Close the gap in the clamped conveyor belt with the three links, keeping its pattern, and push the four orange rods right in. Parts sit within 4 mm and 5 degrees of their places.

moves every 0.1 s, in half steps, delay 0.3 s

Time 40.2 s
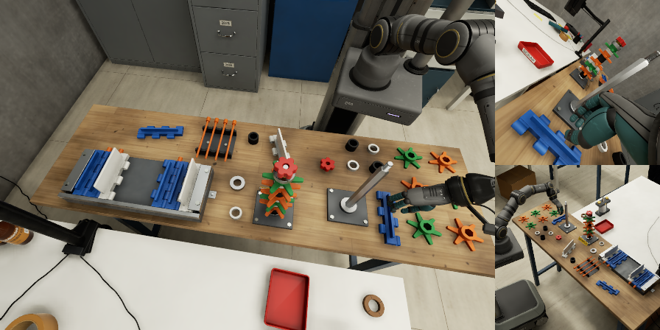C560 R596645302493600501403493521014t512526604i518552605m504553605e619579374

R500524500
hold
hold
hold
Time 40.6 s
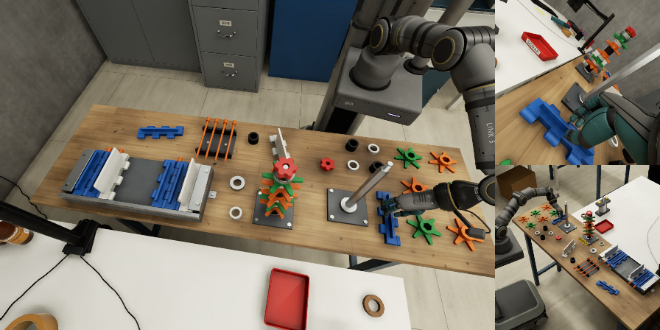C560 R596654303494600501402493521014t512526604i518552605m504553605e618582372

Rt501505500i500494500m500494500
Rt501509500i500493500
Rt501508500
Rt501506500
Rt501507498i500497499m500498500
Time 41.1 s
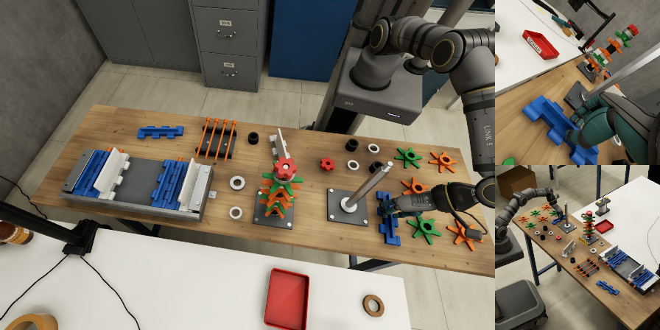C560 R597656302494600501402493521012t512527604i518552606m504552605e619582372

Rt501509497i500495499m500497500
Rt501511496i499493498m500496499
Rt501512495i499492497m500495498
R499500502t501513494i499490496m500494497
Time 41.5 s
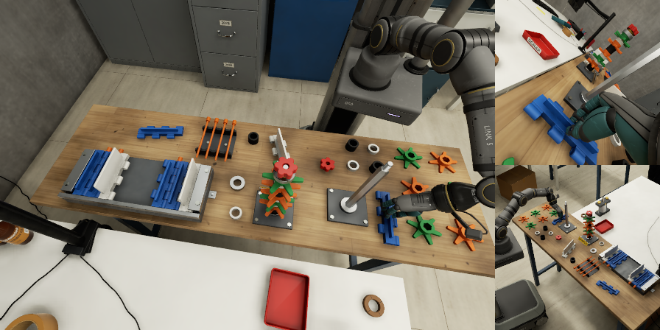C560 R597656302494600501402493521003t513533605i518548606m503548606e619582372

Rt501514494i499490495
hold
hold
hold
R497472500
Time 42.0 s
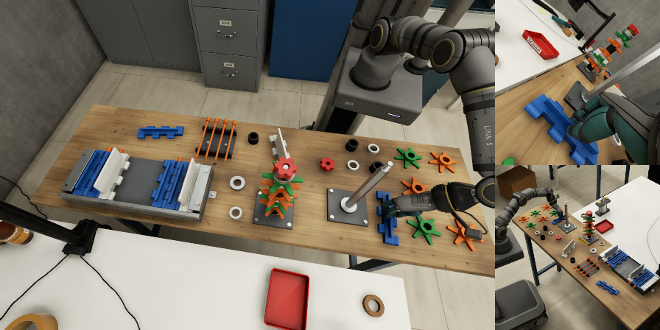C560 R597656302494600501402493521001t513533604i518546606m503547605e619582372

R497444500
R497408500
R499390504
R504388524
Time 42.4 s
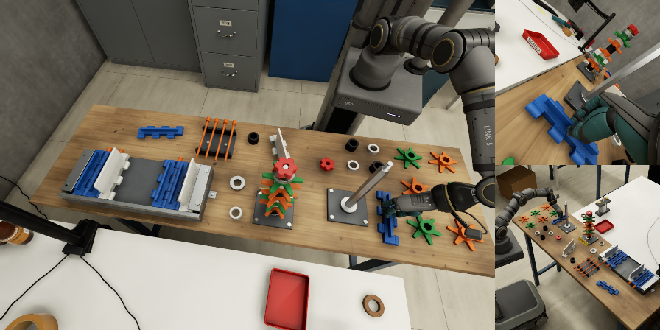C560 R597655302494600501402493521001t513533604i517547605m503547605e619582372

R506404549
R509438583
R511472608
R514494624
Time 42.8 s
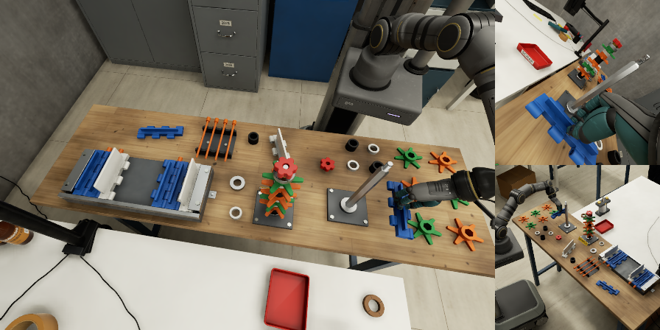C560 R597638303494600501402494521001t513533604i517547605m503547605e618574376

R516500628
R516502628
R515502622
R514502602
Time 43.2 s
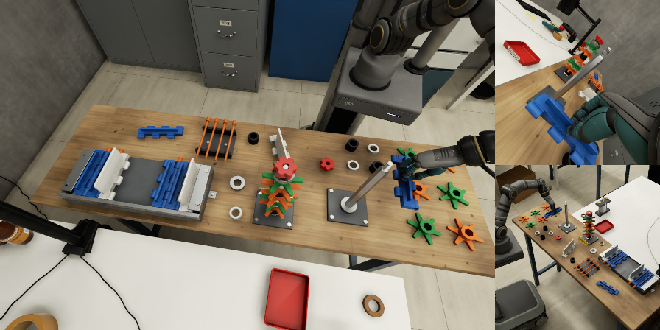C560 R599630320494600501402494521001t513533604i517547605m503547605e619558390

R511502577
R505502544
R502500520
hold
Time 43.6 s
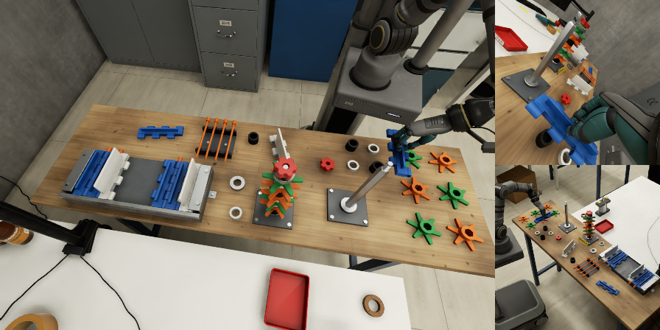C560 R603630342493600501402494521001t513533604i517547605m503547605e618548407

hold
hold
hold
B501495502
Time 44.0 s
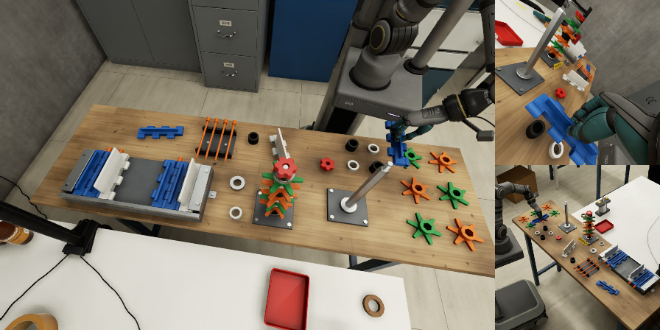C560 R604630348494600501402494521001t513533604i517547605m503547605e617547411

B503486505
B505474509
B507464512
B509455514
B511448517
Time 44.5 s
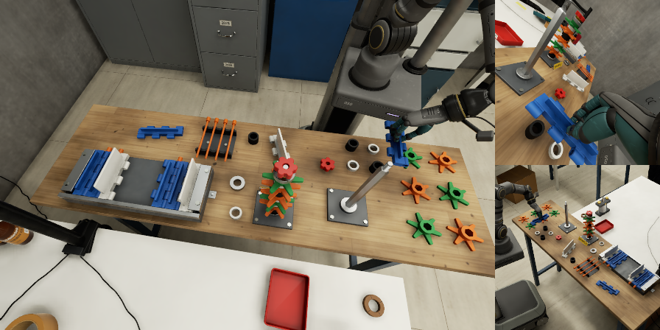C560 R603630348493600501402493520001t513533604i517547605m503547605e615547411

B512441520
B513436522
B514432522
B514431522
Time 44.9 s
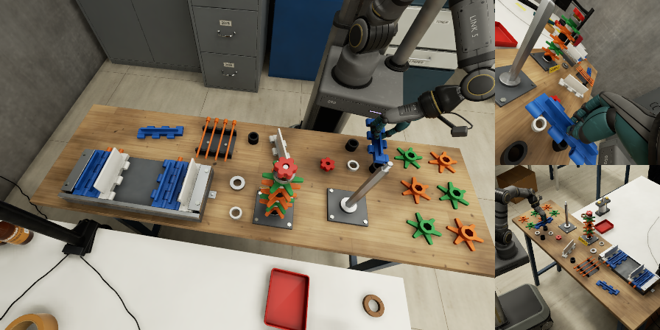C560 R588630350493600501402493517001t513533604i517547605m503547605e599547414

B514432523
B514434523
B513437521
R498500499 B512442519
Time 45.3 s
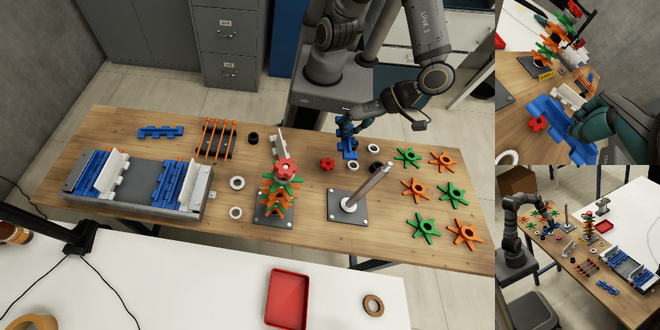C560 R566630353494600501401493510001t513533604i517547605m503547605e573547417

B510449517
B509457514
B507466511
B505477508
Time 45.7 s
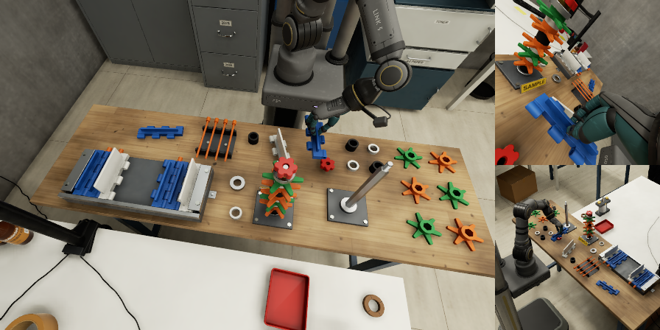C560 R545630354494600500400494504001t513533604i517547605m503547605e548547418

B502488504
hold
hold
hold
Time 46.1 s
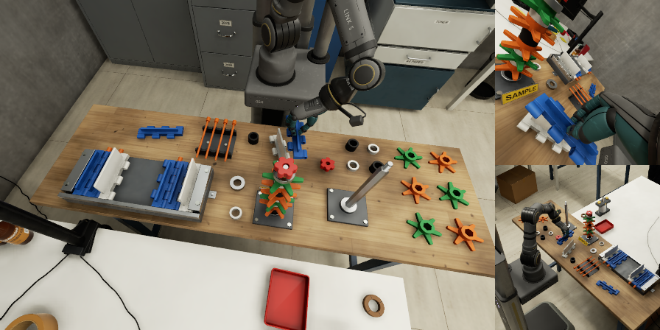C560 R533630353494600500400494501001t513533604i517547605m503547605e534547418

hold
hold
R473498504
R447498508500502500500
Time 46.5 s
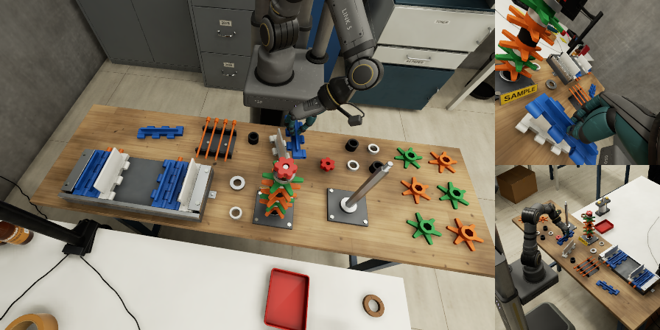C560 R533630353493600500400493500001t513533604i517547605m503547605e533547418

R412498512
R391498516500504500500
R377498517
R374498517502504501500
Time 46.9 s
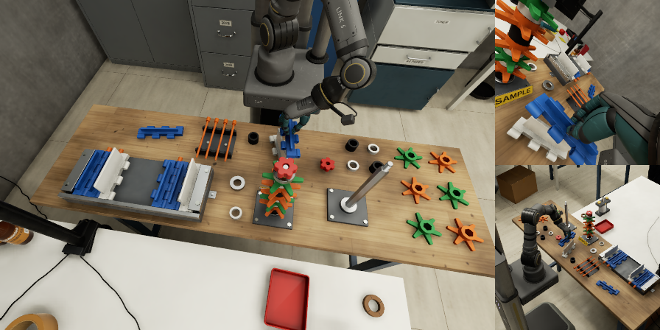C560 R528630354494600500400494501001t513533604i517547605m503547605e532546419

R374498517
R374498517500504500500
R374498517500504500500
R372498516
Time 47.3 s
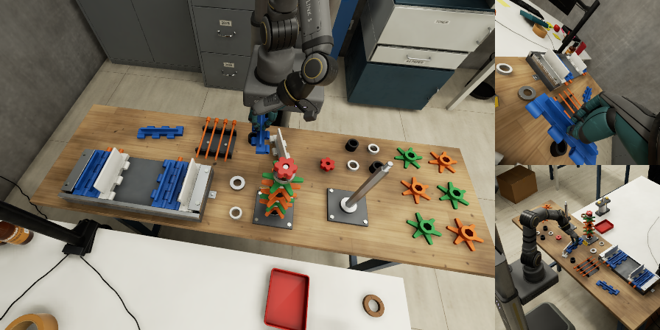C560 R506630358493600501400493503001t513533604i517547605m503547605e527544425

R373498509502504501500
R373498499
R375500484502504501500
R377500473
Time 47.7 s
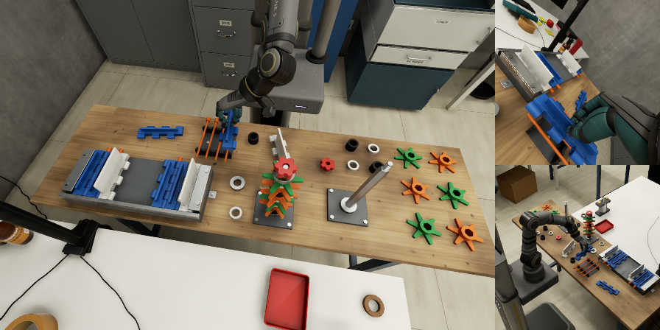C560 R484630361494600501400494505001t513533604i517547605m503547605e524544428

R378498459500504500500
R383498447
R389498436499504502500
R394500427
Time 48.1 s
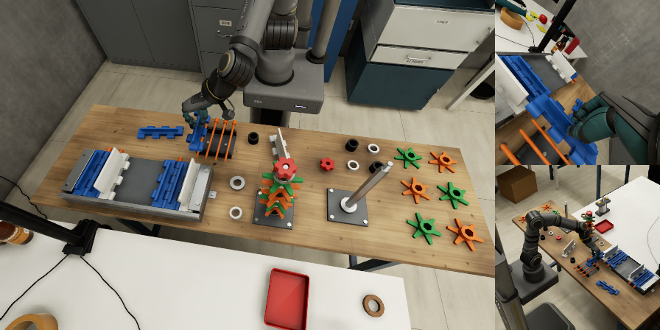C560 R461630359494600502400494507001t513533604i517547605m503547605e521545421

R398500423500502503500
R399500421500502500500
R399500421500504500500
R401504422
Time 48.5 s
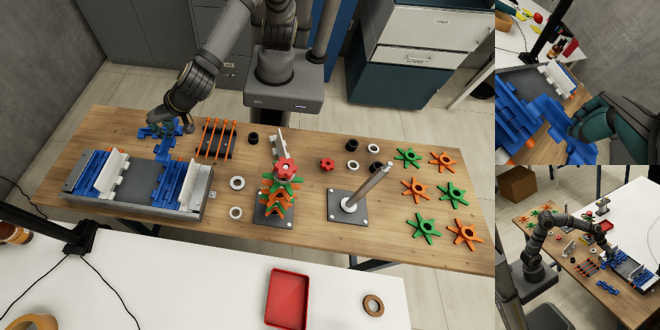C560 R441630349494600503401494510001t513533604i517547605m503547605e515552407

R413520430499502502500
R428536443
R457552464
R480554481
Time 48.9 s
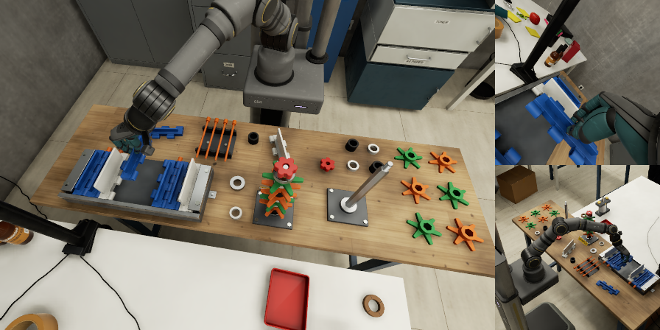C560 R422630336494600504401494512001t513533604i517547605m503547605e503565393

R496540492
hold
hold
hold
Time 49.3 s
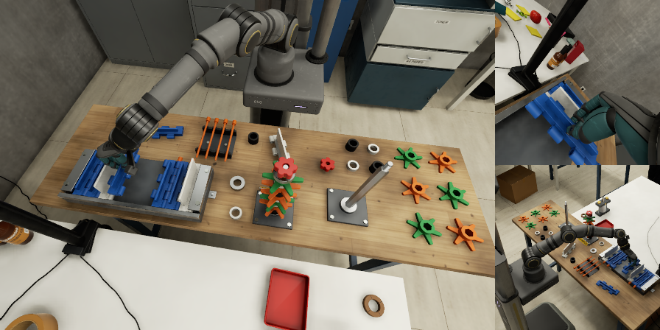C560 R414639330494600504401493512001t513533604i517547605m503547605e494580387

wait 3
R503498500
hold
R503498500
hold
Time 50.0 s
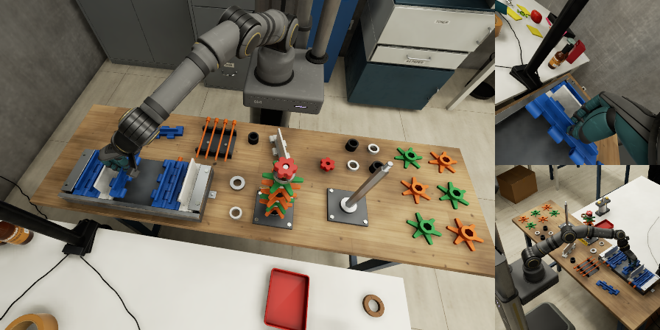C560 R415640330493600503401493512001t513533604i517547605m503547605e494580387

hold
R497514497
R495528496
R495534496
R498530499
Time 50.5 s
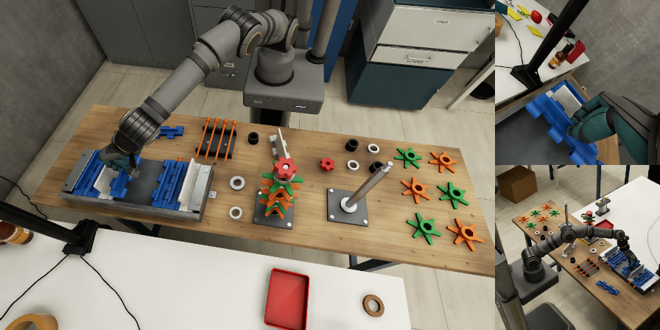C560 R415640330493600503401493512001t513533604i517547605m503547605e495580387

R500526500
R500524500
R500516500
hold
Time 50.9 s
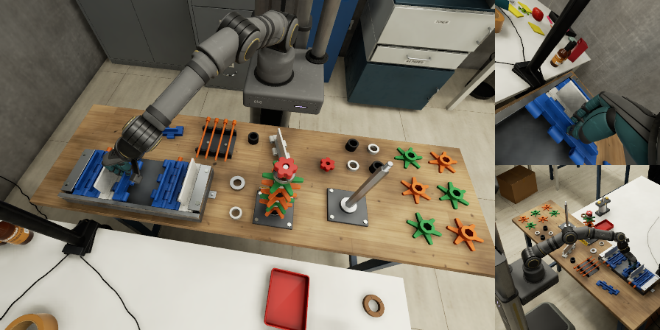C560 R414646329493600503401493512001t513533604i517547605m503547605e494583386

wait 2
Rt500501500i500499500m501500500
Rt500501500i500499500m500499500
Rt500499500i500501500m500501500
Rt500499500i500501500m500502500
Rt500498499i500502499
Rt500498500i500503500m500503500
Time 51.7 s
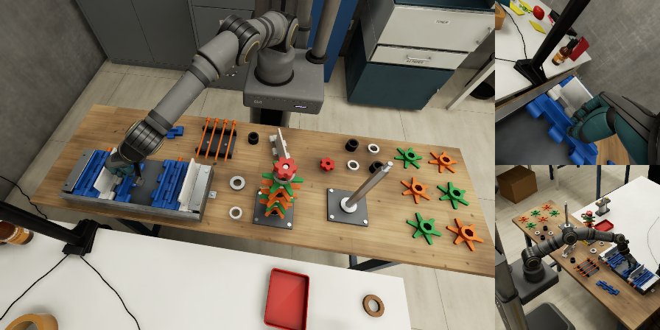C560 R414648329493600503401493512004t513531605i517548606m503548606e494584385

Rt500497500i500503500
Ri500502500m500503499
hold
Rt500499500m500501500
hold
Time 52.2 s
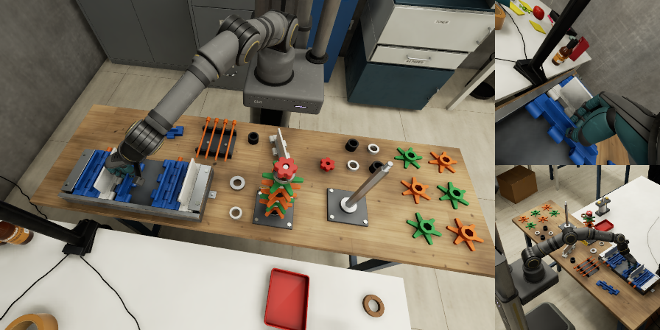C560 R414648329493600503401493512010t513529604i517551605m503551606e494584385

Rt500499500
Ri501500500
hold
R500486500
R502466501
R505440507
R510422519
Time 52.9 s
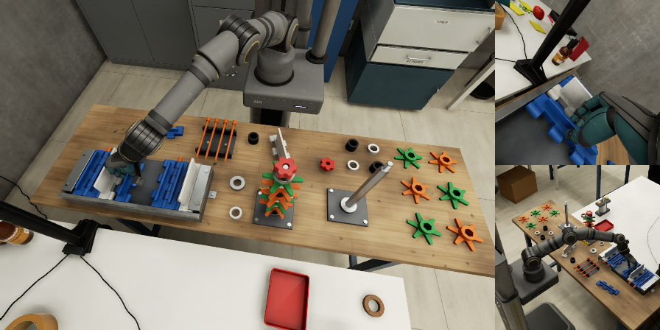C560 R414648329493600503401493512012t512527604i518551605m503552605e494584385

R513424529500490500500
R510448535500476500500
R509474536500462500500
R506490539501458498500
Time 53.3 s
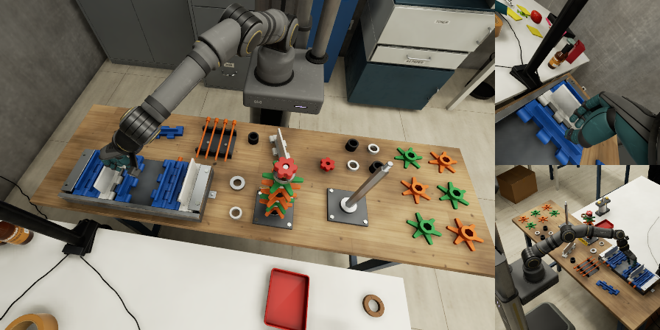C560 R415638331493600503401493512012t512527604i518551605m503552605e495579387

R508496540501456498500
R508500543501458498500
R508502543498456499500
R508502543498456499500
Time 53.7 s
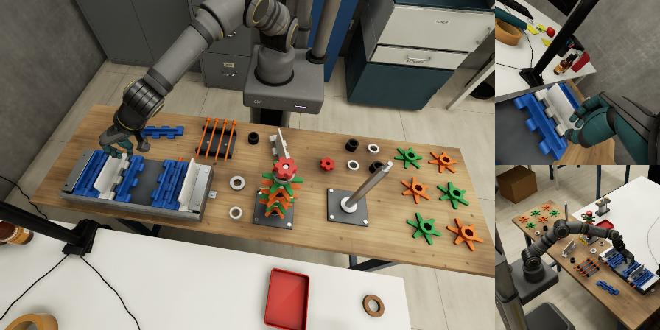C560 R417633337493600502401493490012t512527604i518551605m503552605e499566395

R508502543498456499500
R508502543498458499500
R507504542498458499500
R507506542501458498500
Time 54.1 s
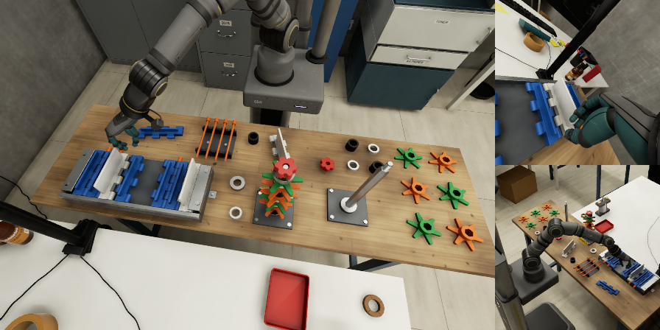C560 R419633345493600499407493463012t512527604i518551605m503552605e499558405

R505508541501456498500
R507510542500456500500
R505510541498456499500
R507512542498456499500
